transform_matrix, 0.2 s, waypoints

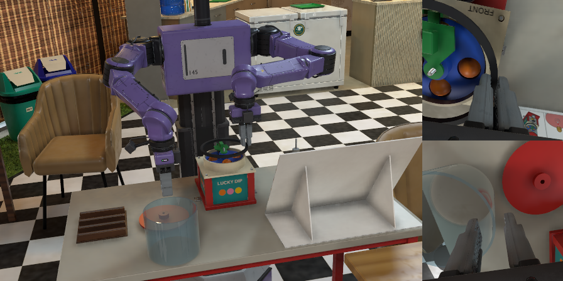R 664 -239 159, 0 0 -100, -100 1 0, 30. L 462 48 190, 0 0 -100, 1 100 0, 8. Base. Camera 1896 -327 770, -92 17 -36, 20 98 -5
right matrix: -0.013 -1.000 0.005 0.664 -1.000 0.013 0.001 -0.239 -0.002 -0.005 -1.000 0.159; gripper: 0.030
left matrix: -1.000 0.008 0.002 0.462 0.008 1.000 0.002 0.048 -0.002 0.002 -1.000 0.190; gripper: 0.008
base: 0.000 0.000 0.000

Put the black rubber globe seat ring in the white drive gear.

right matrix: -0.013 -1.000 0.005 0.664 -1.000 0.013 0.002 -0.239 -0.002 -0.005 -1.000 0.159
left matrix: -1.000 0.009 0.004 0.462 0.009 1.000 -0.001 0.048 -0.004 -0.001 -1.000 0.188; gripper: 0.000
